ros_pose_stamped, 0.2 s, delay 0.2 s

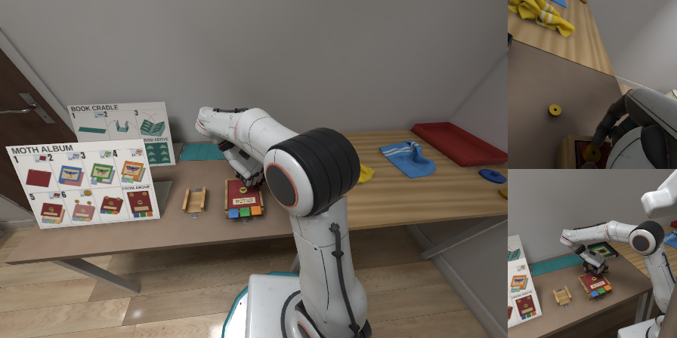R 487 201 56, 1 1 -100, -36 -93 -1, 12, tips 24 43 155, 25 91 156, 9 62 90, -14 59 81, -32 59 73. Base. Camera 23 162 594, 71 4 -70, 6 -100 0
pose: {position: {x: 0.4867, y: 0.2009, z: 0.0555}, orientation: {x: -0.983, y: 0.184, z: -0.002, w: 0.006}}
gripper: {position: 0.0123}
thumb: {thumb_x: 0.0240, thumb_y: 0.0429, thumb_z: 0.1546}
index: {index_x: 0.0252, index_y: 0.0907, index_z: 0.1557}
middle: {middle_x: 0.0094, middle_y: 0.0623, middle_z: 0.0903}
ring: {ring_x: -0.0144, ring_y: 0.0592, ring_z: 0.0809}
little: {little_x: -0.0315, little_y: 0.0594, little_z: 0.0732}
base: {forward: 0.0000, left: 0.0000, turn_left: 0.000}

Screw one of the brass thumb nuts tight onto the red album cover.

pose: {position: {x: 0.4862, y: 0.1972, z: 0.0572}, orientation: {x: -0.970, y: -0.244, z: -0.005, w: 0.001}}
gripper: {position: 0.0081}
thumb: {thumb_x: 0.0246, thumb_y: 0.0470, thumb_z: 0.1532}
index: {index_x: 0.0250, index_y: 0.0882, index_z: 0.1549}
middle: {middle_x: 0.0088, middle_y: 0.0619, middle_z: 0.1040}
ring: {ring_x: -0.0143, ring_y: 0.0572, ring_z: 0.0923}
little: {little_x: -0.0295, little_y: 0.0554, little_z: 0.0842}
base: {forward: 0.0001, left: 0.0001, turn_left: 0.000}
